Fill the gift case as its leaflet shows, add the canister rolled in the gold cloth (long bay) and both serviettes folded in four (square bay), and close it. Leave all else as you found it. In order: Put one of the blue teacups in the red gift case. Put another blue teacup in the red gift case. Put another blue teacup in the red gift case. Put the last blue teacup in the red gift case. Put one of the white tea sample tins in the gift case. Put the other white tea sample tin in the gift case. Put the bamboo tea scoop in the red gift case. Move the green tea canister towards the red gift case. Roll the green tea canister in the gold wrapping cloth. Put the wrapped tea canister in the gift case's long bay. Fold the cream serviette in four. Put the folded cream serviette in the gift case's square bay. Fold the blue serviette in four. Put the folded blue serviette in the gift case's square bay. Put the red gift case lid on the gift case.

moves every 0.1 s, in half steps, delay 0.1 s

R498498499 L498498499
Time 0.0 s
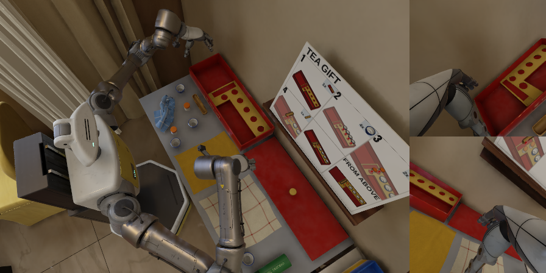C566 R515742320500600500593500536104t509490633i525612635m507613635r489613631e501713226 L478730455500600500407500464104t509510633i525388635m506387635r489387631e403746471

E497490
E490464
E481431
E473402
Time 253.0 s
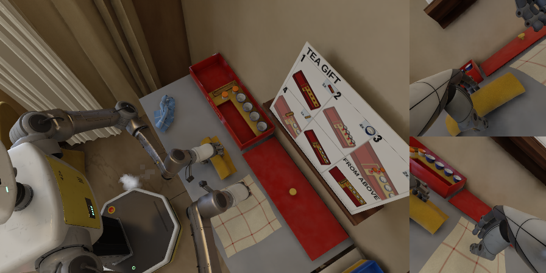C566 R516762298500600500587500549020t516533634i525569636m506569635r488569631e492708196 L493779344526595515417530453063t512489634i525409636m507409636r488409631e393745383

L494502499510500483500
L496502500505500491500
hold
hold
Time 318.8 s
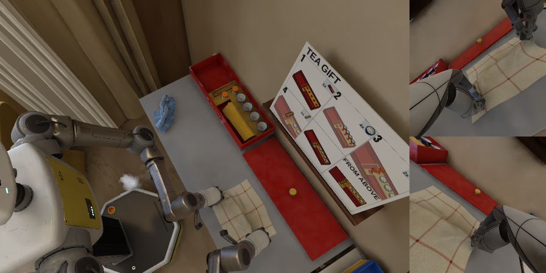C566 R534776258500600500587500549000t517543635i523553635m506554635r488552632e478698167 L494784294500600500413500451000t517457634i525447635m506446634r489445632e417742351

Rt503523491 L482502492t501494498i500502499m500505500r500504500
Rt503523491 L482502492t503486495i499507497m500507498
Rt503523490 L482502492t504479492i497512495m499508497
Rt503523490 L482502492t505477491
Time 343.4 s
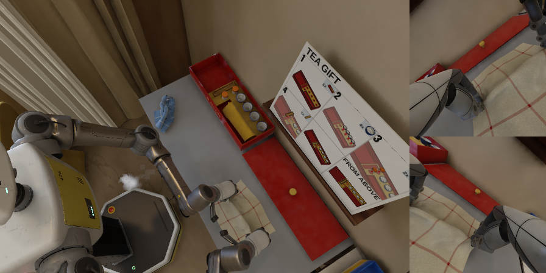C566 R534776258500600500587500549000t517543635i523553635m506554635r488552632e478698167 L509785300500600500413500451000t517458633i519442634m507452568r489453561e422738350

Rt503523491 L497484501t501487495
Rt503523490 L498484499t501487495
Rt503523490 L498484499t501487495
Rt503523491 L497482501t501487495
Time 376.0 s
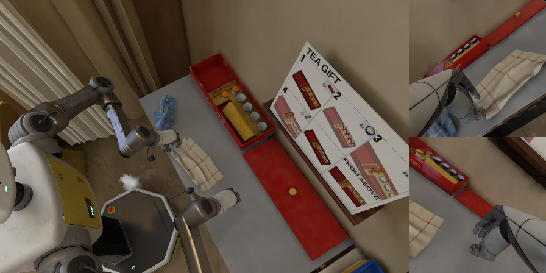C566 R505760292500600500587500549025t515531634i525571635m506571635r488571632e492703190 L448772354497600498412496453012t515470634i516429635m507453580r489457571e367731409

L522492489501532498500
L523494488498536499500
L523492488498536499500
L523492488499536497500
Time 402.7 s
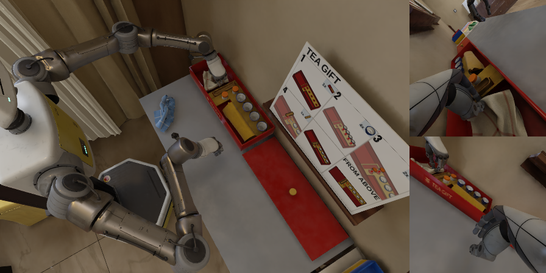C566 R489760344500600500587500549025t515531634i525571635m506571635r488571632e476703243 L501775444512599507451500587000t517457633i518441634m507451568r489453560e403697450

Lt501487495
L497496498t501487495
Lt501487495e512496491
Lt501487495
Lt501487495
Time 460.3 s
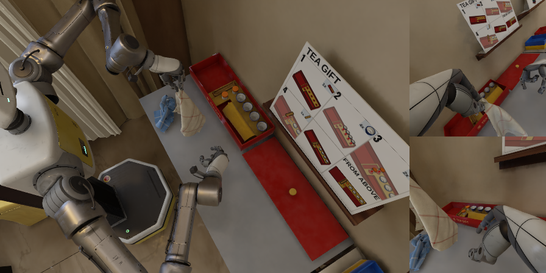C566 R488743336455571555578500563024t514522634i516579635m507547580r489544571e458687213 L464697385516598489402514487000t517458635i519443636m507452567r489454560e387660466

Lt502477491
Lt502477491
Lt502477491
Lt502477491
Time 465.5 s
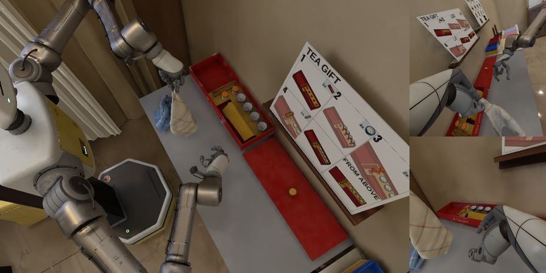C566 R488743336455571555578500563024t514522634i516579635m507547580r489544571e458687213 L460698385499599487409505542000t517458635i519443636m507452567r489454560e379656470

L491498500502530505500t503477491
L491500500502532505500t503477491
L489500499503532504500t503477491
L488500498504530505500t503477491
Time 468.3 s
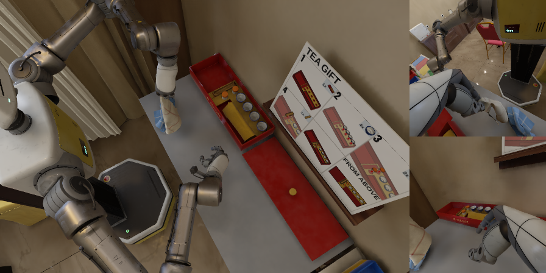C566 R489743336455571555578500563024t514522634i516579635m507547580r489544571e458687213 L450699381488597522507479597000t517458635i519443636m507452567r489454560e400656456

L489498496505532498500t503477491e521494480
L489498496505530498500t503477491e516496484
L489500496505532498500t503477491
L489500496505532498500t503477491
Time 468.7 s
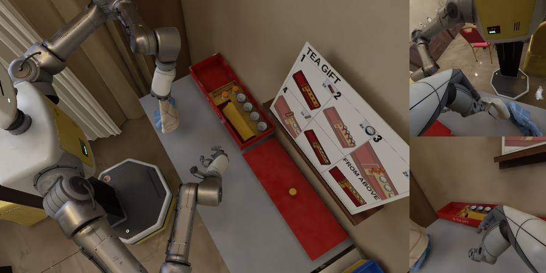C566 R489743336455571555578500563024t514522634i516579635m507547580r489544571e458687213 L448699380496596527529475592000t517458635i519443636m507452567r489454560e403655452

L489498496503530499500t503477491
L487498495503530499500t503477491
L486498497505532498500t503477491
L488498498505532498500t503477491
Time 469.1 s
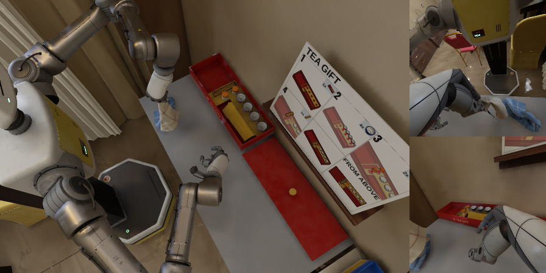C566 R489743336455571555578500563024t514522634i516579635m507547580r489544571e458687213 L447699379503595530550472582000t517458635i519443636m507452567r489454560e406656449

L490498497504530497500t503477491
L492498498503530499500t503477491
L493498501500532500500t503477491
L493500501500532500500t503477491e506488490
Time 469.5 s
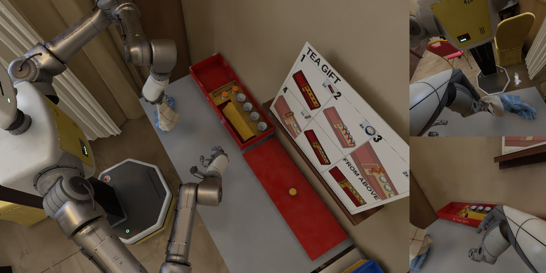C566 R489743336455571555578500563024t514522634i516579635m507547580r489544571e458687213 L446699379512594531567469567000t517458635i519443636m507452567r489454560e409656446

L493500501500532500500t503477491e501468489
L491498500500530500500t503477491
L491498500500530500500t503477491e504480489
L493498501502530501500t503477491e502472488
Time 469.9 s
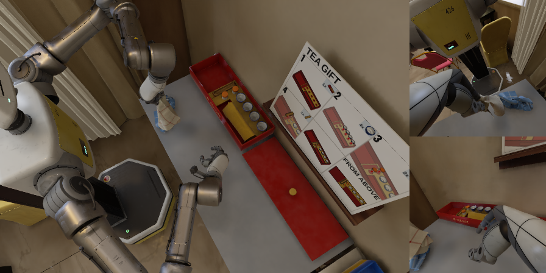C566 R489743336455571555578500563024t514522634i516579635m507547580r489544571e458687213 L445699379519594527581469550000t517458635i519443636m507452567r489454560e409652445

L495498502500526500500t503477491
L495498502500520500500t503477491
L495498502500512500500t503477491
Lt503477491
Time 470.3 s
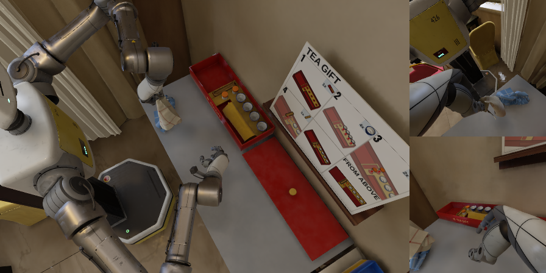C566 R489743336455571555578500563024t514522634i516579635m507547580r489544571e458687213 L445699378524594523589469533000t517458635i519443636m507452567r489454560e410649443

Lt502477491
Lt503477491
Lt503477491
Lt503477491
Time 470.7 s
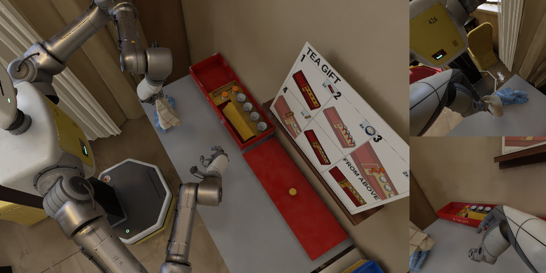C566 R489743336455571555578500563024t514522634i516579635m507547580r489544571e458687213 L444699378524594523590470531000t517458635i519443636m507452567r489454560e410649443

Lt503477491
Lt503477491
Lt503477491
Lt503477491
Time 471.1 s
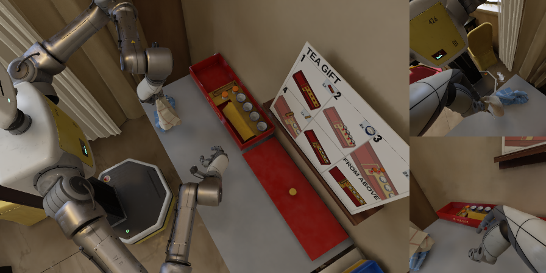C566 R489743336455571555578500563024t514522634i516579635m507547580r489544571e458687213 L445699378524594523590470531000t517458635i519443636m507452567r489454560e410649443

Lt503477491
Lt503477491
Lt503477491
Lt503477491
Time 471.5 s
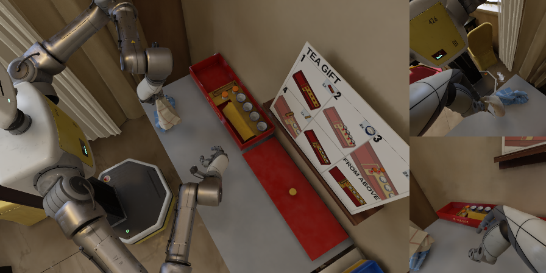C566 R489743336455571555578500563024t514522634i516579635m507547580r489544571e458687213 L444699378524594523590470531000t517458635i519443636m507452567r489454560e410649443

Lt503477491
Lt503477491
Lt503477491
Lt503477491
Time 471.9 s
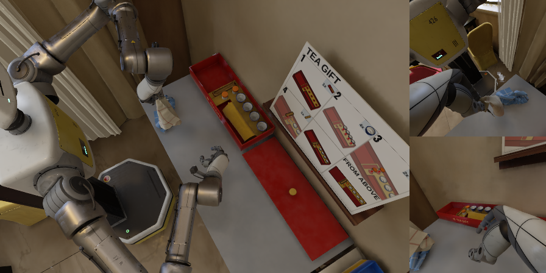C566 R489743336455571555578500563024t514522634i516579635m507547580r489544571e458687213 L444699378524594523590470531000t517458635i519443636m507452567r489454560e410649443

Lt503477491
Lt503477491
Lt503477491
Lt503477491
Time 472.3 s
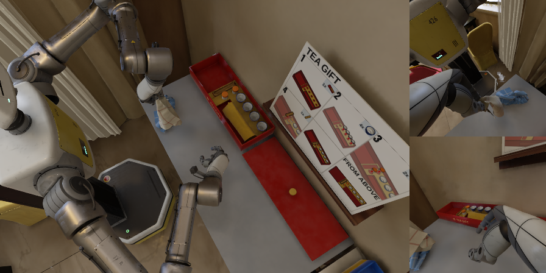C566 R489743336455571555578500563024t514522634i516579635m507547580r489544571e458687213 L444699378524594523590470531000t517458635i519443636m507452567r489454560e410649443

Lt503477491
Lt503477491
Lt503477491
Lt503477491
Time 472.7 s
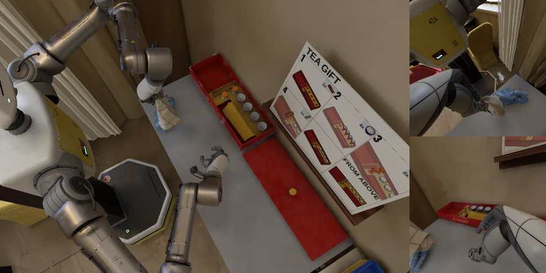C566 R489743336455571555578500563024t514522634i516579635m507547580r489544571e458687213 L444699378524594523590470531000t517458635i519443636m507452567r489454560e410649443

Lt503477491
Lt503477491
Lt503477491
Lt503477491
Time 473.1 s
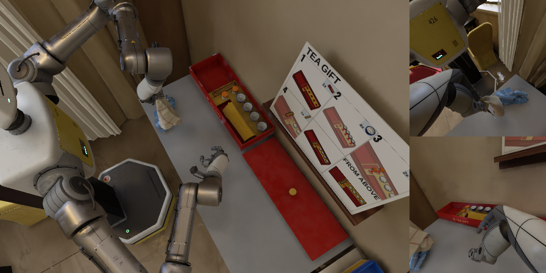C566 R489743336455571555578500563024t514522634i516579635m507547580r489544571e458687213 L444699378524594523590470531000t517458635i519443636m507452567r489454560e410649443

Lt503477491
Lt503477491
Lt503477491
Lt503477491
Lt503477491
Lt503477491
Lt503477491
Lt503477491
Lt503477491
Lt503477491
Lt503477491
Lt503477491
Lt503477491
Lt503477491
Lt503477491
Lt503477491
Lt503477491
Lt503477491
Lt503477491
Lt503477491
Lt503477491
Lt503477491
Lt503477491
Lt503477491
Lt503477491
Lt503477491
Lt503477491
Lt503477491
Lt503477491
Lt503477491
Lt503477491
Lt503477491
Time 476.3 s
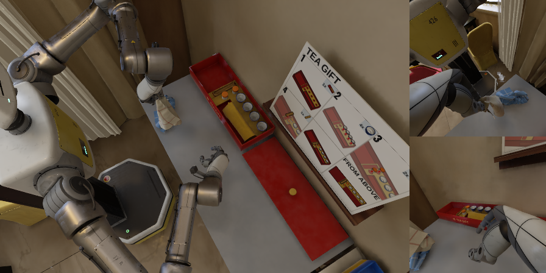C566 R489743336455571555578500563024t514522634i516579635m507547580r489544571e458687213 L444699378524594523590470531000t517458635i519443636m507452567r489454560e410649443

Lt503477491
Lt503477491
Lt503477491
Lt503477491
Lt503477491
Lt503477491
Lt503477491
R496498503500498500500t501503500i500499500 Lt503477491
R494498510502492501500t501504500i500496500 Lt503477491
R495498520502486501500t500506499e530480528 Lt503477491
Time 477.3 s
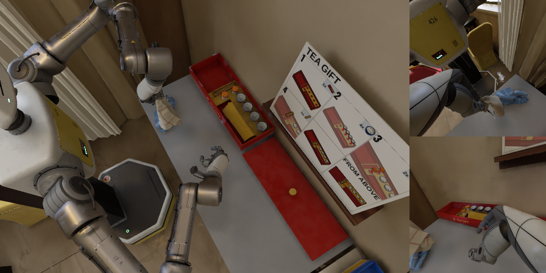C566 R488743336455571555577500563024t514523634i516578635m507547580r489544571e458687213 L444699378524594523590470531000t517458635i519443636m507452567r489454560e410649443

R493498533501478503500t500501500i500500501 Lt503477491
R493496542501472503500i500501500 Lt503477491
R490494547501468503500t500506499i500494499m500500499r500500499 Lt503477491
R488494546503466504500t500501500i500498500m500500501r500500501 Lt503477491
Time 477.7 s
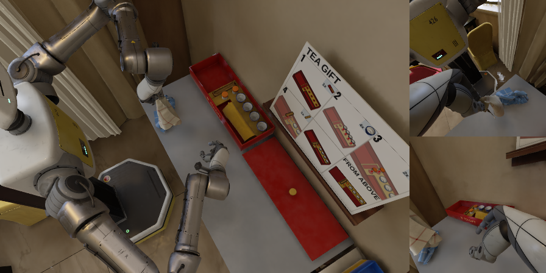C566 R487743342446569548567501574020t515526634i516577636m507547580r489544571e466684220 L445699379524594523590469531000t517458635i519443636m507452567r489454560e410649443

R488494546503466504500 Lt503477491
R488494546503466504500r500500501 Lt503477491
R488494546503466502500 Lt503477491
R485496547503468502500t500499500 L497500501t503477491
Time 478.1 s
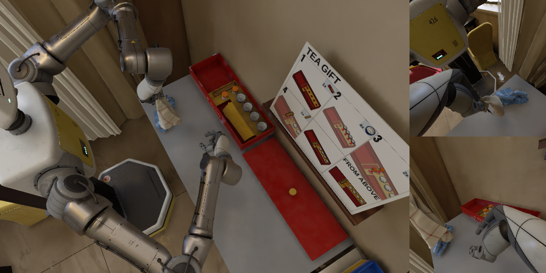C566 R485742353432566532543500590017t515527634i517575636m507547580r489544572e474696236 L445699378524594523590469531000t517458635i519443636m507452567r489454560e410649443

R482496548501468503500e529528578 Lt503477491
R481498547500466504500e530522586 Lt503477491
R478498547500468504500 Lt503477491
R473498549500468504500 Lt503477491
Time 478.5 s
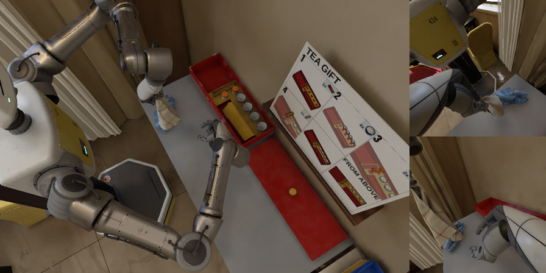C566 R482742361425564518523500597018t515527634i517575636m507547580r489544572e479700248 L445699378524594523590469531000t517458635i519443636m507452567r489454560e410649443

R470498550500468504500 Lt503477491
R468498549500466504500 Lt503477491
R468498549500468504500 Lt503477491
R468498549500468504500 Lt503477491
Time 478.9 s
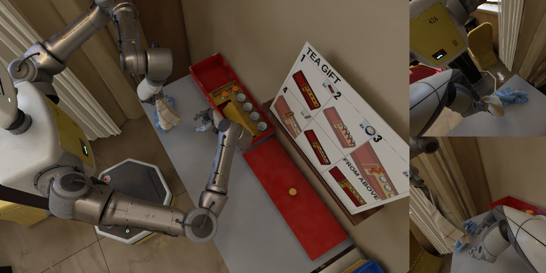C566 R476742371420560498498500600018t515527634i517575636m507547580r489544572e482705267 L445699378524594523590469531000t517458635i519443636m507452567r489454560e410649443

R465500542498468503500 Lt503477491
R462500538497468505500 Lt503477491
R458504534493468505500 Lt503477491
R458506527491470504500 Lt503477491
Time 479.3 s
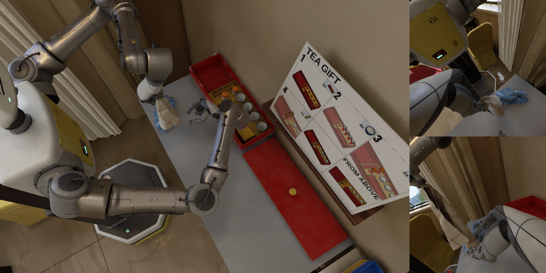C566 R469742379420557479474500597018t515527634i517575636m507547580r489544572e483707286 L445699378524594523590470531000t517458635i519443636m507452567r489454560e410649443

R463504521492476502500e492494571 Lt503477491
R473504512495482502500e493494553 Lt503477491
R485502506497490501500 Lt503477491
R495498502 Lt503477491
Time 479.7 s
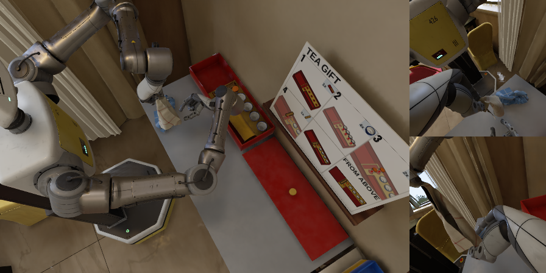C566 R462743383425553460456505590018t515527634i517575636m507547580r489544572e481706301 L444699379524594523590469531000t517458635i519443636m507452567r489454560e410649443

L498498499t503477491
Lt503477491
Lt503477491
Lt503477491
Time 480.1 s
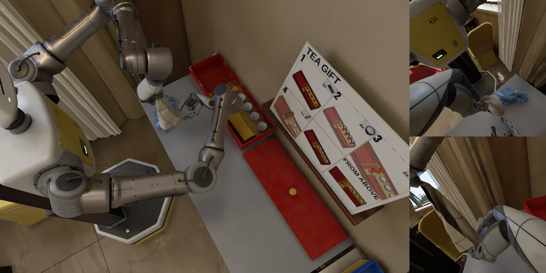C566 R462743383425553460456505589018t515527634i517575636m507547580r489544572e481706301 L445699379524594523590470531000t517458635i519443636m507452567r489454560e410649443

Lt503477491
Lt503477491
Lt503477491
Lt503477491
Lt503477491
Lt503477491
Lt503477491
Lt503477491
Lt503477491
Lt503477491
Lt503477491
Lt503477491
Lt503477491
Lt503477491
Lt503477491
Lt503477491
Lt503477491
Lt503477491
Lt503477491
Lt503477491
Lt503477491
Lt503477491
Lt503477491
Lt503477491
Lt503477491
Lt503477491
Lt503477491
Lt503477491
Lt503477491
Lt503477491
Lt503477491
Lt503477491
Lt503477491
Lt503477491
Lt503477491
Lt503477491
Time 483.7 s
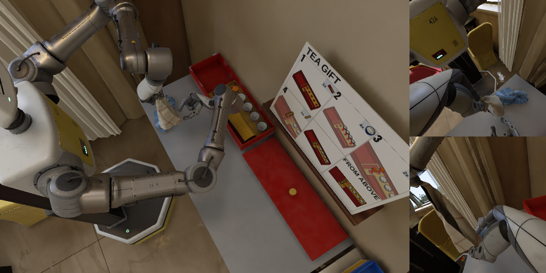C566 R462743383425553460456505589018t515527634i517575636m507547580r489544572e481706301 L445699379524594523590470531000t517458635i519443636m507452567r489454560e410649443

Lt503477491
Lt503477491
Lt503477491
Lt503477491
Lt503477491
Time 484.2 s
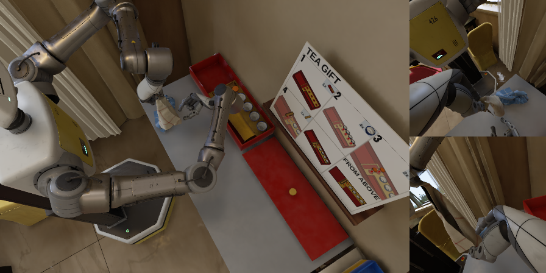C566 R462743383425553460456505589018t515527634i517575636m507547580r489544572e481706301 L445699379524594523590470531000t517458635i519443636m507452567r489454560e410649443

Lt503477491
R495500497 Lt503477491
R491504495 Lt503477491
R486508492 Lt503477491
R481512489 Lt503477491
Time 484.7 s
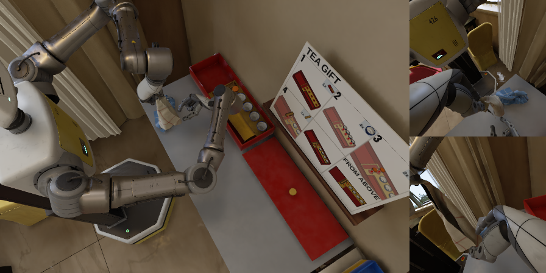C566 R461744383425553460456505589018t515527634i517575636m507547580r489544572e481707300 L445699379524594523590470531000t517458635i519443636m507452567r489454560e410649443

R477514487 Lt503477491
R476514486 Lt503477491
R477512487 Lt503477491
R483510490 Lt503477491
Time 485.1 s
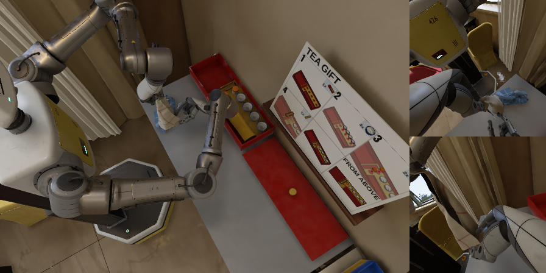C566 R456747380425553460455505589018t515527634i517575636m507547580r489544572e481710297 L445699379524594523590470531000t517458635i519443636m507452567r489454560e410649443

R488508493 Lt503477491
R492502498 Lt503477491
Lt503477491
Lt503477491
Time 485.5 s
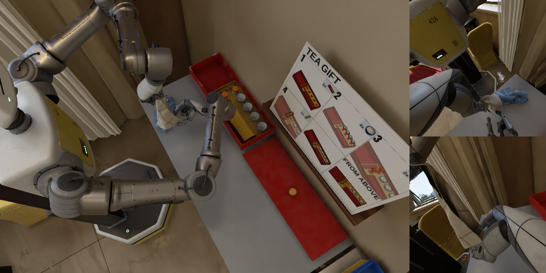C566 R454749379425553460456505589018t515527634i517575636m507547580r489544572e481711295 L445699379524594523590470531000t517458635i519443636m507452567r489454560e410649443

Lt503477491
Lt503477491
Rt501503500i500495500 Lt503477491
Rt501505500i500494500 Lt503477491
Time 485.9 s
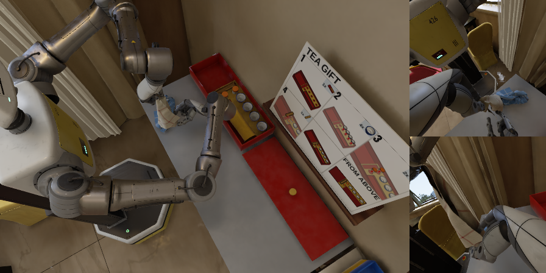C566 R454749379425553460456505589018t515527634i517575636m507547580r489544572e481711295 L445699379524594523590470531000t517458635i519443636m507452567r489454560e410649443

Ri500494500 Lt503477491
Rt500504500i500493499 Lt503477491
Rt500504500i500493500 Lt502477491
Lt502477491
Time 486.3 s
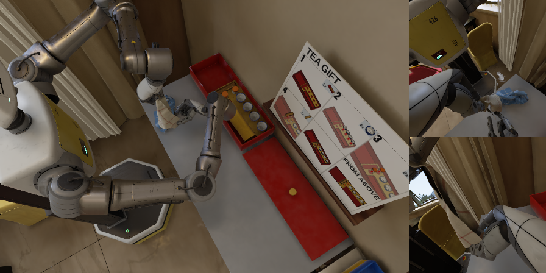C566 R454749379425553460456505589008t516532634i517566635m507547581r489544572e481711295 L445699379524594523590470531000t517458635i519443636m507452567r489454560e410649443

Rt501504500i501495500 Lt503477491
Rt501504500i501494500 Lt502477491
Rt501504500i501494500 Lt503477491
Rt501504500i501494499 Lt502477491
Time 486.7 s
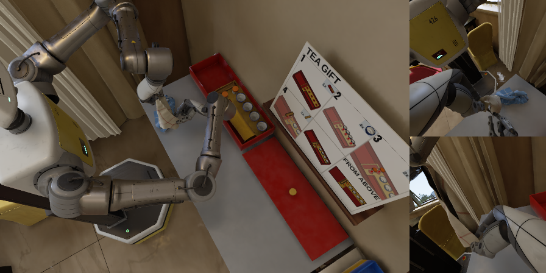C566 R454749379425553460456505589000t516537634i518560636m507547581r489544572e481711295 L445699379524594523590470531000t517458635i519443636m507452567r489454560e410649443

Rt501504500i501493498 Lt502477491
Rt501504500 Lt502477491
Rt501504500 Lt502477491
Rt501505500 Lt502477491
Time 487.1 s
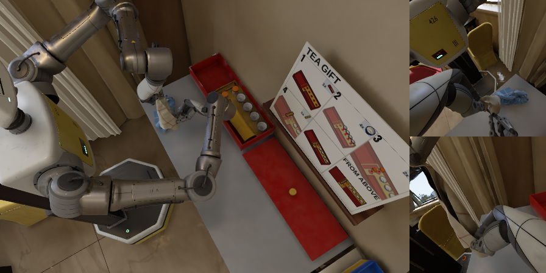C566 R454749379425553460456505589000t517540635i518555635m507547581r489544572e481711295 L445699379524594523590470531000t517458635i519443636m507452567r489454560e410649443

Rt500501499 Lt502477491
Rt500501499 Lt502477491
Lt502477491
Rt501508498m500500499r500500499 Lt502477491
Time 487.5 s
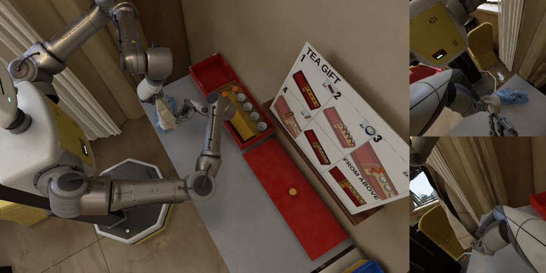C566 R454749379425553460456505589000t517539635i518555635m507547581r489544572e481711295 L445699379524594523590470531000t517458635i519443636m507452567r489454560e410649443

Rt502516496i502490496m500500497r500500497 Lt502477491
Rt502522492i503483492m500500496 Lt502477491
Rt502523491i503481491r500500497 Lt502477491
Rt503522491m500500497r500500497 Lt502477491
